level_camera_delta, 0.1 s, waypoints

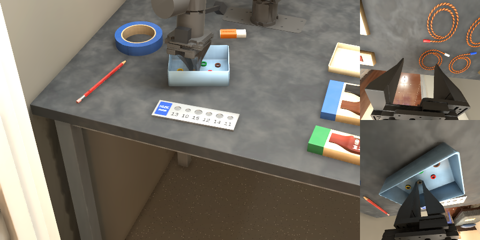R 8 758 1073, -8 97 -23, 92 -1 -39, 11. L 612 649 753, 4 100 -1, 92 -4 -40, 75. Camera 774, -2 65 76, 100 3 0

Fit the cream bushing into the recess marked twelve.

R500494498500500501498
